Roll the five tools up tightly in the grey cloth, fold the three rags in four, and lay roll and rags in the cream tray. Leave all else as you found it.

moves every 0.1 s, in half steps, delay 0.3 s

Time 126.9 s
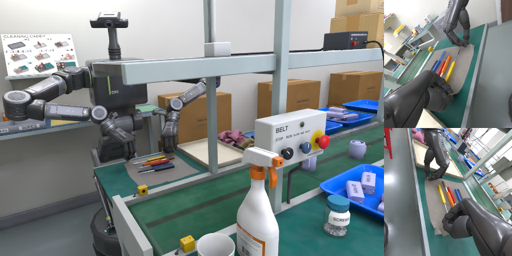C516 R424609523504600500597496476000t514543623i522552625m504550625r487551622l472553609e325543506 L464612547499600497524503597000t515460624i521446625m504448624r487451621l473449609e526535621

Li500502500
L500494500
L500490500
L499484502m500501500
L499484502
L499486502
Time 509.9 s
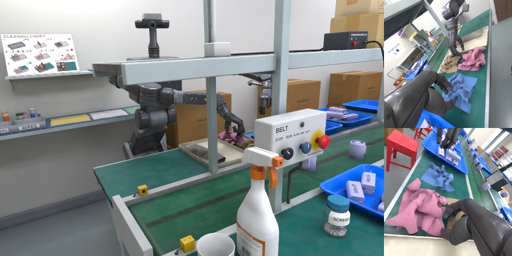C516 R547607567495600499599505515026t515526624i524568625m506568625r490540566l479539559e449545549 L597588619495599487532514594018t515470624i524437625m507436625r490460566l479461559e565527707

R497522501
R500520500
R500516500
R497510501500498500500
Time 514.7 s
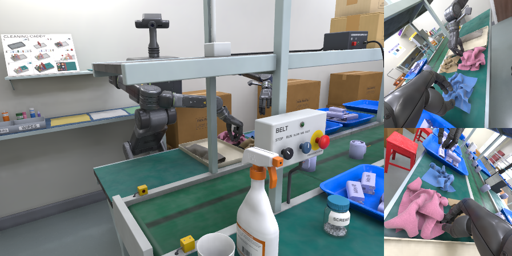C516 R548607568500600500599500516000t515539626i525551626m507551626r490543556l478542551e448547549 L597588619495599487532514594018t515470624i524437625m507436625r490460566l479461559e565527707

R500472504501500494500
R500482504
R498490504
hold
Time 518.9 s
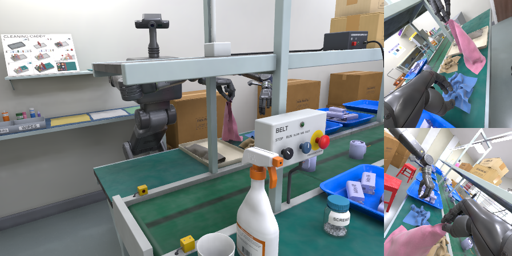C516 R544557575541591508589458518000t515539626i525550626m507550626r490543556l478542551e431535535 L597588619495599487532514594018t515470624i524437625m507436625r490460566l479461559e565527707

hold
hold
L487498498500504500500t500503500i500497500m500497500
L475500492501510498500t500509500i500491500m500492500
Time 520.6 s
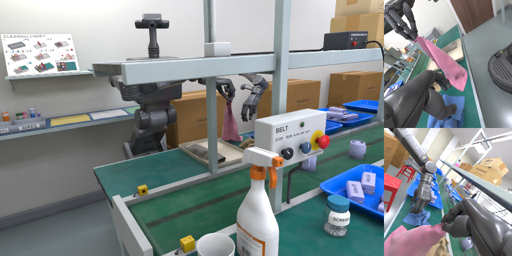C516 R544557575541591508589458518000t515539626i525550626m507550626r490543556l478542551e431535535 L571595609496600495566507575040t515481624i524426625m507426625r490460566l479461559e570523696

L471516490501510498500
hold
L493502501
hold
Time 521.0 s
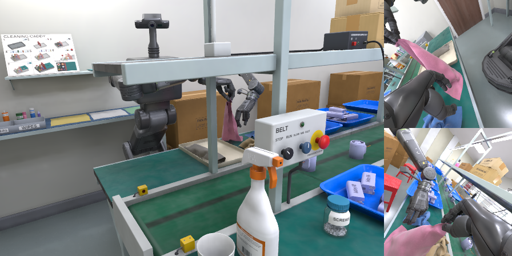C516 R544557575541591508589458517000t515539626i525550626m507550626r490543556l478542551e431535535 L564601606498600497573504568040t515481624i524426625m507426625r490460566l479461559e572523690

hold
L495502497501498498500t500497500i500502500m500501500
L493510492t501492499i500504499m500503499r500500499l500500499
L490518488500496500500t500497500i500502500m500501500r501500500l501500500
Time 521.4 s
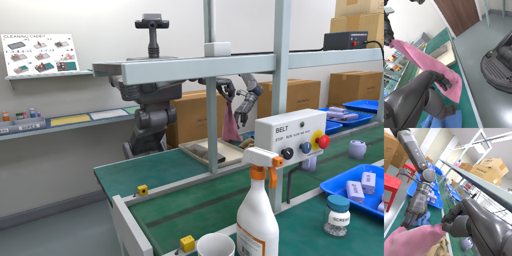C516 R544557575541591508589458518000t515539626i525550626m507550626r490543556l478542551e431535535 L563602606497600497574504567040t515481624i524426625m507426625r490460566l479461559e572523689

L488524487500494500500t500501500r500500501l500500501e503514486
L488526487501494498500r500500501e504514484
L488526489501494498500i500499500e504508484
L491522491e504504484
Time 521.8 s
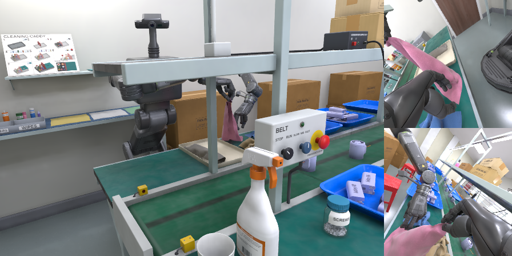C516 R544557575542591508589458518000t515539626i525550626m507550626r490543556l478542551e431535535 L561605604498600498573503568033t515476624i524428625m507427625r490460566l479461559e573524687

L492518494e503504486
L493516496
L492516498
L495512497
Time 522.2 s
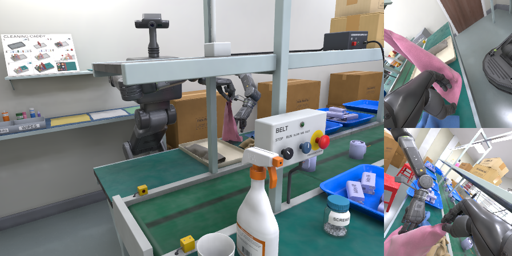C516 R544557575541591508589458518000t515539626i525550626m507550626r490543556l478542551e431535535 L560610601498600498570502571037t515479624i524427625m507427625r490460566l478461560e574525684

L496508498
hold
L497500501
hold
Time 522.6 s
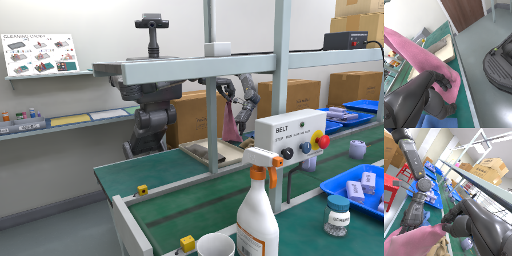C516 R544557575541591508589458518000t515539626i525550626m507550626r490543556l478542551e431535535 L559614601498600498570502571037t515479624i524427625m507427625r490460566l478461560e574526682

hold
Lt500496500i500505500m500504500
hold
Li500505500m500505500
Lt500496500i500505500m500505500
Lt500496500i500505500m500505500
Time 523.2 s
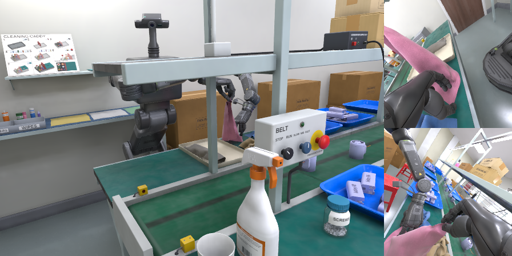C516 R544557575541591508589458518000t515539626i525550626m507550626r490543556l478542551e431535535 L559614601498600498571502571034t515479624i524429625m507429625r490460566l478461560e574526682

Lt500496500i500505500m500505500
Lt500495500i500505500m500505500
Lt500495500i500505500m500505500
Lt500495500i500505500m500505500
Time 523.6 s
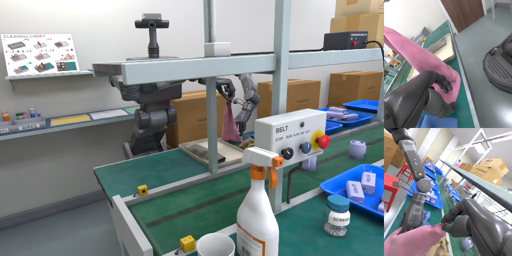C516 R544557575542591508589458518000t515539626i525550626m507550626r490543556l478542551e431535535 L559614601499600498570502571026t515476624i524436625m507435625r490460566l478461560e574526682

Lt500494500i500506500m500505500
Lt500493500i500506500m500505500
Lt500493500i500506500m500505500
Lt500492499i500506499m500505500
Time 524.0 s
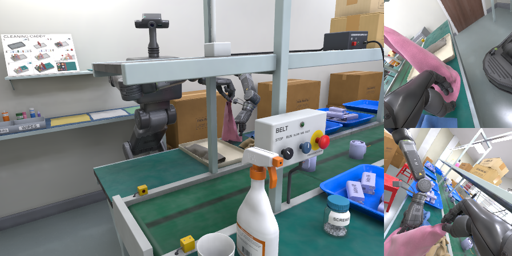C516 R544557575542591508589458518000t515539626i525550626m507550626r490543556l478542551e431535535 L559614601499600498570502571017t515474625i524442626m507441625r490460566l478461560e574526682

Lt500492499i500506499m500505500
Lt500492499i500505499m500505500
Lm500505500
Lt500494500m500504500
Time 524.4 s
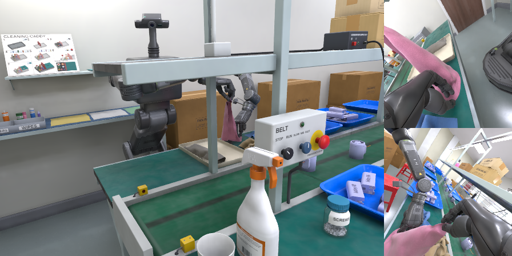C516 R544557575542591508589458518000t515539626i525550626m507550626r490543556l478542551e431535535 L559614601499600498571502571004t515468625i524449625m507447625r490460566l478461560e574526682

Lt500494500
Lt500493500
Lt500491499
Lt500491499
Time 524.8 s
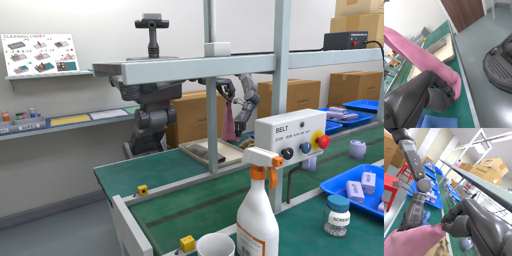C516 R544557575542591508589458518000t515539626i525550626m507550626r490543556l478542551e431535535 L559614601499600498570502571000t515463625i524452625m507452626r490460566l478461560e574526682

Lt500490496i498502499m499504498r500500499l501500499
Lt501483494i497507497m499507496r500500497l501500497
Lt502477491i496510496m498510494
Lr500500497l501500497
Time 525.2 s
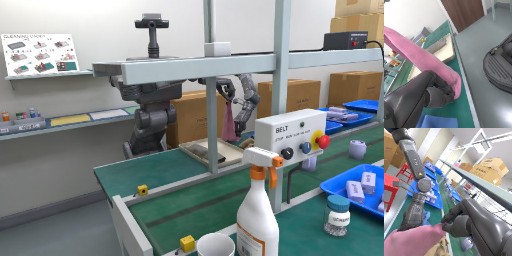C516 R544557575542591508589458518000t515539626i525550626m507550626r490543556l478542551e431535535 L559614601499600498570502571000t515460626i525451625m507452626r490460566l478461560e574526682

Lr500500497l501500497
Lt501478492r500500497
Lr500500497l500500498
Lr500500497l500500498
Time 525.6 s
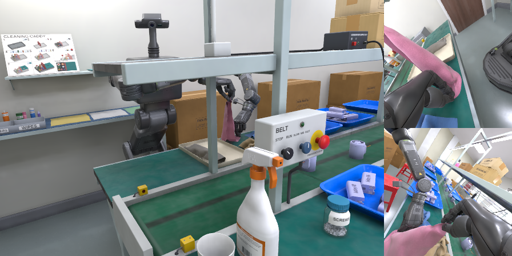C516 R544557575541591508589458518000t515539626i525550626m507550626r490543556l478542551e431535535 L559614601498600498570502571000t516459626i523452625m508453625r490460563l479461557e574526682

Ll500500498
Lr500499497l500499498
L497498501
Ll500499499
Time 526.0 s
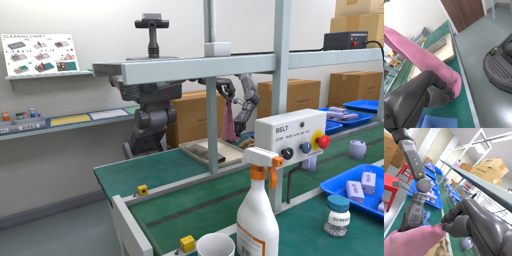C516 R544557575542591508589458518000t515539626i525550626m507550626r490543556l478542551e431535535 L559614601498600498570502571000t515459626i523453625m508453625r490460559l479461553e574526682

Lr499499499l500499499
L497496501
Lr499499499l500499499
Lr500498499
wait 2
L497498501
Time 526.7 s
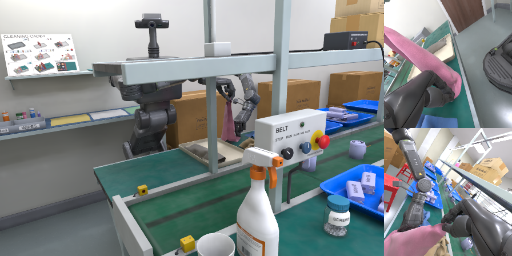C516 R544557575541591508589458518000t515539626i525550626m507550626r490543556l478542551e431535535 L559614601498600498571502571000t515459626i523452625m508453625r490457556l478458551e574526682

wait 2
L499492502
L502484501
L504476500
L506472501
L508468502
L508468502t500498499i501497501m499497500r500501502l500500502
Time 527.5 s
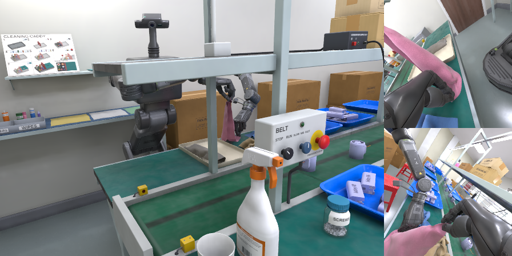C516 R544557575541591508589458518000t515539626i525550626m507550626r490543556l478542551e431535535 L560612601498600498571502571000t515459626i523452625m508453625r490457556l478458551e574525683

L508468502t500499498m498496500r500502505l501501504
L508470502i501497500m498496500r500502507l501502506
L507474504r500501506l501502505
L504480502t501495498i500500499m500501499
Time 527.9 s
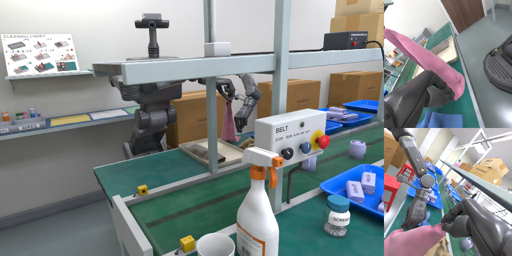C516 R544557575542591508589458518000t515539626i525550626m507550626r490543556l478542551e431535535 L561606601498600498571503571000t515459626i524451625m507451625r490458557l478458552e573524685

L502488501t501493498r500500501
Li500499500m500502499r500500498l500499499
Ll500499498
Lr500500498
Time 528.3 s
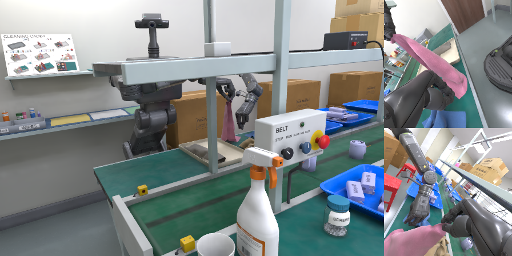C516 R544557575541591508589458518000t515539626i525550626m507550626r490543556l478542551e431535535 L563602601498600498571503571000t515460624i523452625m506449625r490459564l479461557e573524687

hold
Lm500502500
Lt502495498r500500499
hold
Lt501495498i501498500
Lm500502499
R496498500 Lt501499499i502492502m501497500r500500501
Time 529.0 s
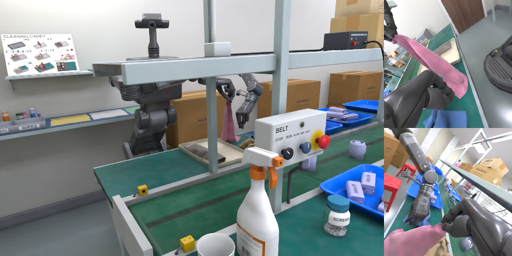C516 R544557575541591508589458518000t515539626i525550626m507550626r490543556l478542551e431535535 L563602601498600498571502571000t514459624i523452625m506450625r490459561l479460555e573524687

R493500496 L496498500500502500500t501512501i502483502m501486501r500500502l500500502
R488504494 L494500499500506500500t501523500i501473501m501476501r500501505l501502503
R484508492 L493500501501508498500t500524500i500477500m500477500
R483510489 L493502501501508498500i499484498r500500502l500501502
R481508488 L493502501501506498500r500500501
R482508491 L493502501500506500500t500502500
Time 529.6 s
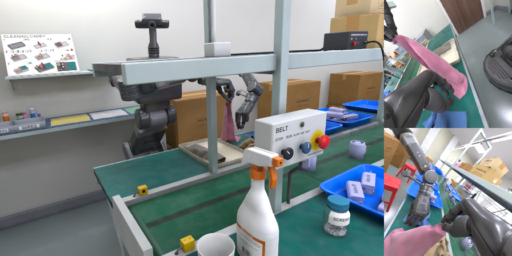C516 R542558574542591508589458518000t515539626i525550626m507550626r490543556l478542551e429535535 L563602601498600498572502569026t515474625i525433627m507433626r490460564l479461558e573524686

R482508491 L494500499500508500500m500499500
R483508489 L494500499501508498500t500499501i500501501
R481508488 L494502499501508498500i500501500
R481508488 L493502501501508498500t500499500
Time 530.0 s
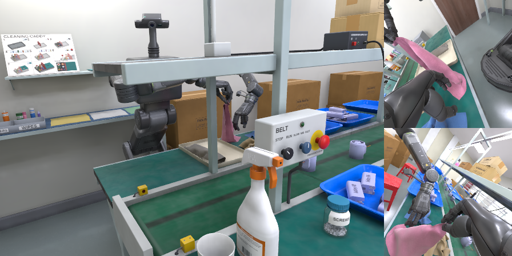C516 R539560572542591508589458518000t515539626i525550626m507550626r490543556l478542551e425537533 L562603601499600499575502566047t515485624i524422625m506423625r490460566l478461559e574524684

R482508491 L493502501500506500500
R486506493 L494500499500506500500
R488506494 L496500500
R491502495 L496500500501504498500
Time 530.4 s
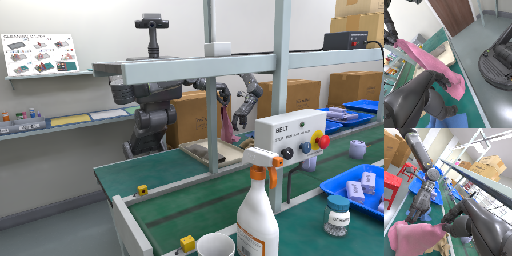C516 R536562569542591508589458517000t515539626i525550626m507550626r490543556l478542551e422538532 L561604601500600499579501561046t515484625i524423625m506423625r490460566l478461559e574524683

hold
hold
hold
hold
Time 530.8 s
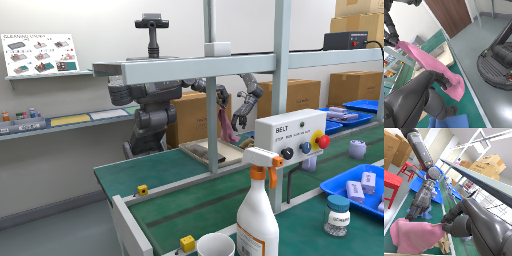C516 R535563568541591508589458517000t515539626i525550626m507550626r490543556l478542551e420539532 L561605601500600500581500559046t515484624i524423625m506423625r490460566l478461559e574524682

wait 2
L496500498500494500500t500499500i500501500m500501500
L496504495500488500500t500497500m500502499
L494510495500480500500t500492499i499504500m500504499r500499498l500499499
L493512492500476500500t500498500i500501500m500501500r500499500l500499500
L492514489500472500500t500501500r500500501
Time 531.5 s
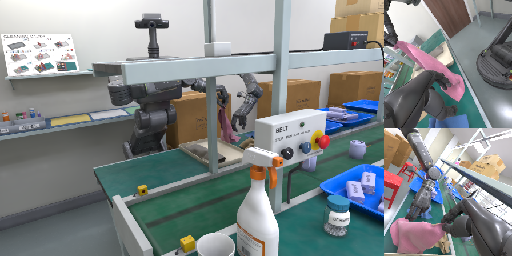C516 R535563568541591508589458518000t515539626i525550626m507550626r490543556l478542551e420539532 L560605600500600500579500561045t515483624i524423625m506423625r490460566l478461559e574524682

L492512489500472500500
L492514489499476497500
L491514491498484499500
L491514491500490500500
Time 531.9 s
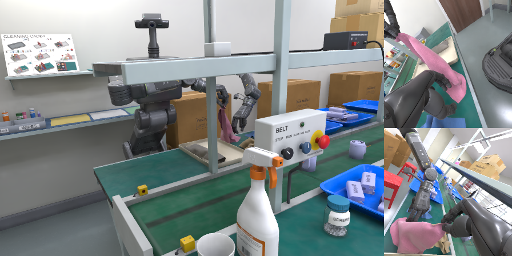C516 R535563568541591508589458518000t515539626i525550626m507550626r490543556l478542551e420539532 L559608599500600500568500573040t515480624i524425625m506425625r490460566l478461559e574524682

L492514494500496500500
L492514494
L493514496
L493512496
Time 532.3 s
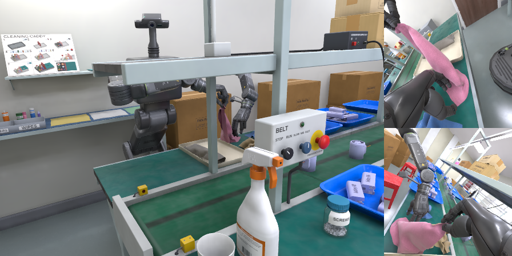C516 R535563568541591508589458518000t515539626i525550626m507550626r490543556l478542551e420539532 L558611597500600500560500580041t515481624i524425625m506425625r490460566l478460559e574525681

L495508497
hold
hold
hold
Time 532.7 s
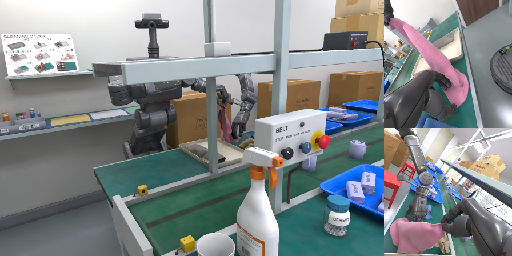C516 R535563568541591508589458518000t515539626i525550626m507550626r490543556l478542551e420539532 L557614596500600500560500580042t515482624i524425625m506425625r490460566l478460559e575526679

hold
hold
Lt500498501i499499501m500498501
Lt500495500i500504500m500504500
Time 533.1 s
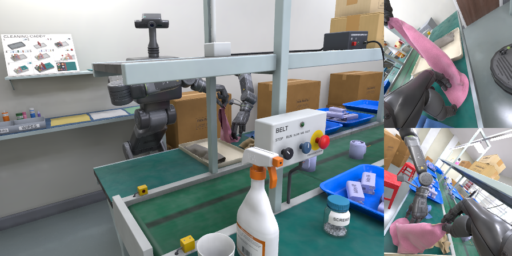C516 R535563568541591508589458518000t515539626i525550626m507550626r490543556l478542551e420539532 L557614595500600500560500580042t515483624i524425625m506425625r490460566l478460559e575526679

hold
Lt500494500i500506500m500505500
Lt500499500i500505500m500505500
Li500505500m500505500
Li500506500m500505500
Li500505500m500505500
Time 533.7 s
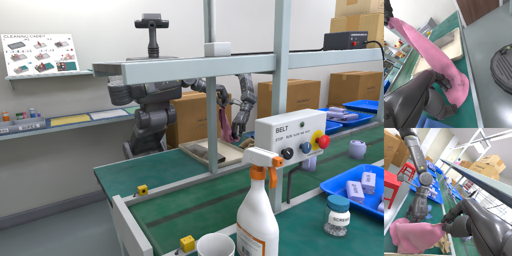C516 R535563568542591508589458518000t515539626i525550626m507550626r490543556l478542551e420539532 L557614595500600500560500580037t515481625i524429625m506430625r490460566l478460559e575526679

Li500506500m500505500
Li500507500m500505500
L498504504i499507500m500505500
Li499503499m500505500
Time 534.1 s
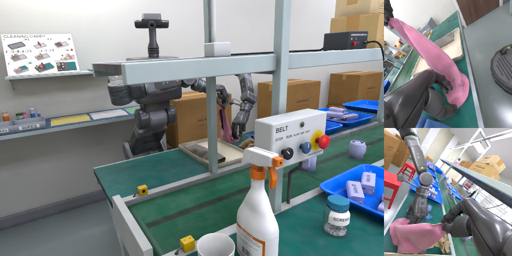C516 R535563568542591508589458517000t515539626i525550626m507550626r490543556l478542551e420539532 L557614595500600499560500580032t515482625i524434626m506436625r490460566l478460559e575526679

Lm500505500
Lm500505500
Lm500505500
Lm500505500
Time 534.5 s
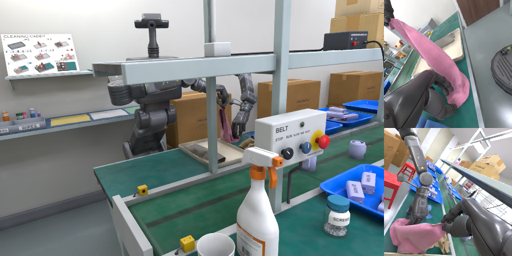C516 R535563568542591508589458517000t515539626i525550626m507550626r490543556l478542551e420539532 L557614595500600499560501580026t515481625i524437626m506442625r490460566l478460559e575526679

Lm500505500
Lm500505500
Lt500496500m500501500
Lt500489498i500503499m499503498r500500499
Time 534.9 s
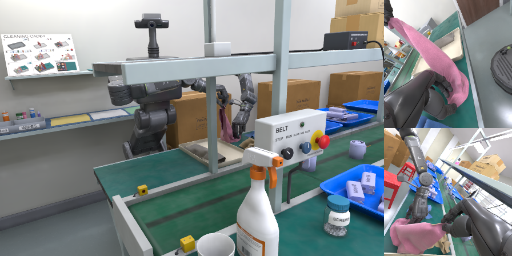C516 R535563568542591508589458518000t515539626i525550626m507550626r490543556l478542551e420539532 L557614595500600499560500580022t515480624i523438625m506448625r490460566l478460559e575526679

Lt501482497i499506499m499505497r500500497l501500498
Lt501479495i499508498m499508496
Li499507498r500500497l501499497
Lt501491498i499506499m500506498r500500497
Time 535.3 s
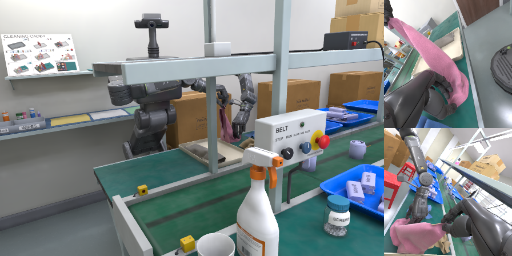C516 R535563568542591508589458518000t515539626i525550626m507550626r490543556l478542551e420539532 L557614595500600500560500580016t515476624i523440625m506451624r490460566l478460559e575526679

Lt500492498i500504499r500500497l500500498
Lt500491498i500503500m499507498r500500497l500500498
Lt500489497i500504499m498507497r500500497l500500498
Ll500499498
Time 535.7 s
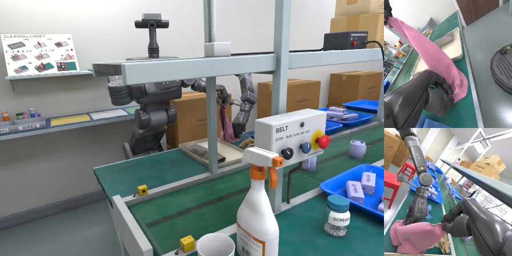C516 R535563568542591508589458517000t515539626i525550626m507550626r490543556l478542551e420539532 L557614595500600500560500580000t517464622i522448623m507454624r490460562l479460556e575526679

Lt499488497i499505499r500499497l500499498
Lt499488496l500499498
Ll500499498
Lt499487496i499505498r499499499
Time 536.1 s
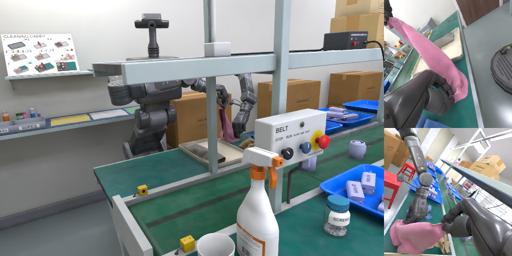C516 R535563568542591508589458518000t515539626i525550626m507550626r490543556l478542551e420539532 L557614595500600499560500580000t518464623i523449623m507455624r491460559l479459553e575526679

hold
Lr499498499
hold
L496500503
hold
L496498503
Li499506498
hold
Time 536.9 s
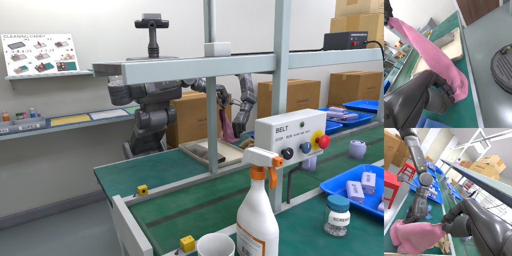C516 R535563568541591508589458518000t515539626i525550626m507550626r490543556l478542551e420539532 L557614595500600500560500580000t518464623i523449624m507455625r490457556l478458551e575526679

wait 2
R496498500 L497492501
R494496499 L499482502
R492496498 L500470500497502501500
R491496495 L500462500496502503500
R491496495 L500458500496502503500
R490494497 L500458500496502503500
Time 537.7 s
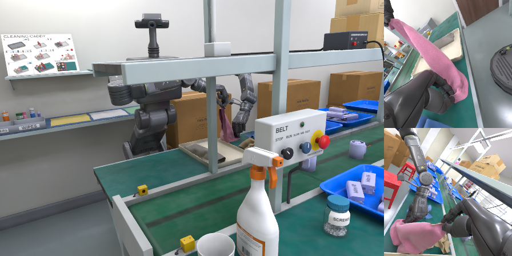C516 R534563568541591508589458518000t515539626i525550626m507550626r490543556l478542551e420539532 L557612596500600500560500580000t518464623i523450624m507455625r490457556l478458551e574525680

R490494497 L500458500
R491496495 L499460502496502503500
R490496497 L500460500
R488494496 L500458500498502504500
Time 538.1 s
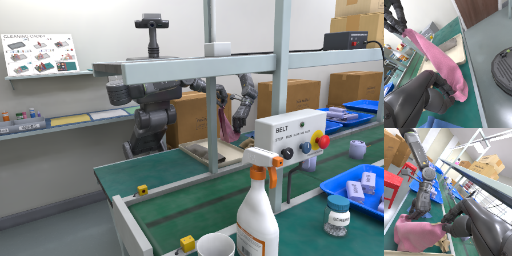C516 R533563567542591508589458518000t515539626i525550626m507550626r490543556l478542551e418538531 L558605595498600497561504579000t518464623i523450624m507455625r490457556l478458551e574524684

R482492495 L498454499495502504500
R475492492499498502500 L495452497495504506500
R463492488499496502500 L494448495492506507500
R456490484501496503500 L493442492491506509500
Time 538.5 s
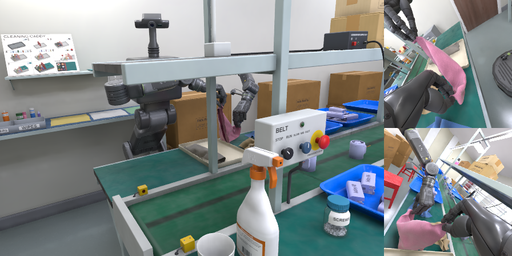C516 R531562566542591508589458518000t515539626i525550626m507550626r490543556l478542551e416538531 L558597595496600495562506578000t518464623i523450624m507455625r490457556l478458551e573523687

R451488482500496504500 L492440489489506508500
R448488483500494504500 L492438489489506508500
R448488483498494504500e456480493 L490440488488506510500
R448488483500494504500 L488442489490506511500
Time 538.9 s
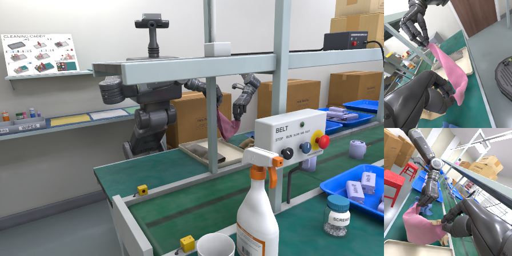C516 R524561564540591509589459519000t515539626i525550626m507550626r490543556l478542551e409536529 L557586594491599490564514575000t518464623i523450624m507455625r490457556l478458551e572522689

R447490480500494504500 L483448485491506509500
R446492479499494502500 L478452482492506507500
R445496476500496500500 L469458477494506508500
R443498475500496500500 L464462475495504506500
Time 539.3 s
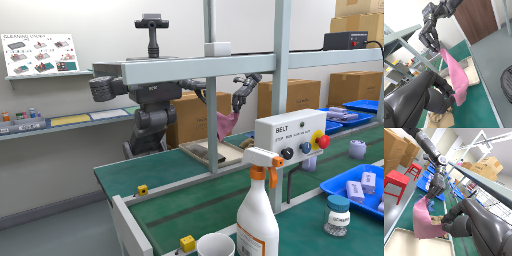C516 R514559560537593510590462523000t515539626i525550626m507550626r490543556l478542551e399533528 L555575591484597483566524571000t518464623i523450624m507455625r490457556l478458551e572522690

R441498474500494500500 L461464471495504506500
R442498477500494500500 L461464471493504505500
R443498475500494500500 L458464472492504507500e505486478
R445498476 L460466473495502506500
